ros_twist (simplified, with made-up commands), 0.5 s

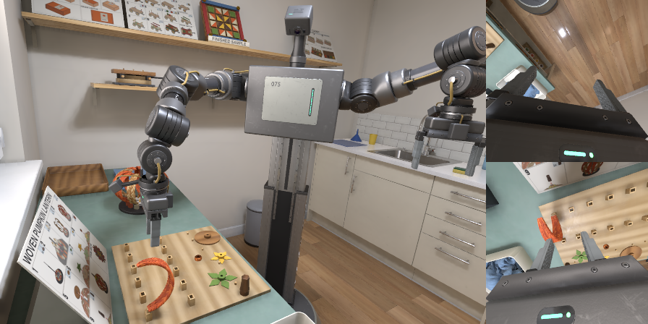R 670 -246 223, 2 -3 -100, -73 -69 0, 53. L 431 433 443, 0 0 -100, 0 100 0, 110. Base. Camera 1220 129 598, -93 -26 -25, -28 96 7

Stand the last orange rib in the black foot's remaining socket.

right_twist: {linear: {x: -0.001, y: -0.006, z: 0.001}, angular: {x: 0.00, y: 0.00, z: 0.00}}
right_gripper: {position: 0.053}
left_twist: {linear: {x: 0.003, y: -0.003, z: 0.000}, angular: {x: 0.00, y: 0.00, z: 0.00}}
left_gripper: {position: 0.110}
cmd_vel: {linear: {x: 0.000, y: 0.000}, angular: {z: 0.143}}
